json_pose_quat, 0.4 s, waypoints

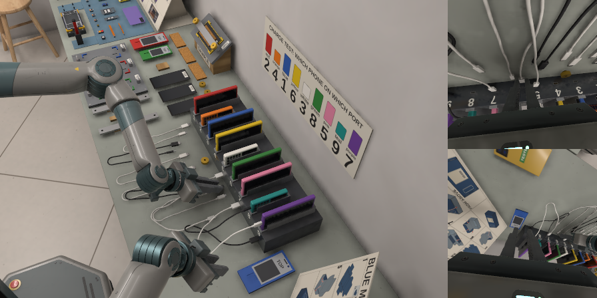R 593 -395 209, 51 14 -85, -26 96 0, 25. L 725 -65 32, 75 6 -65, -8 100 -1, 15. Base. Camera 435 -801 1122, 26 60 -75, 92 -40 0
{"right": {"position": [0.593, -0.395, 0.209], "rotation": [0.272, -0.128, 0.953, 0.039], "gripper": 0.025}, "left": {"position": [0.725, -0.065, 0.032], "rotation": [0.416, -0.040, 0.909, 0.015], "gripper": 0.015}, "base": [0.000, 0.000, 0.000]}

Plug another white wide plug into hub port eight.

{"right": {"position": [0.593, -0.447, 0.210], "rotation": [0.272, -0.127, 0.953, 0.038]}, "left": {"position": [0.709, -0.130, 0.066], "rotation": [0.415, -0.018, 0.909, 0.007], "gripper": 0.000}}
